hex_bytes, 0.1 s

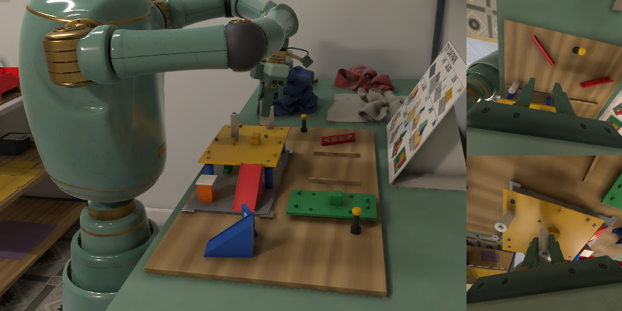R 58 378 1198, -19 98 -7, 30 -1 -95, 19. L 93 392 1393, 0 100 -1, 97 0 -25, 37. Base. Camera 1338, -2 38 92, 100 4 0

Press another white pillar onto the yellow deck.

81C7ED851800800800FFF800800800800800800AA2800800800
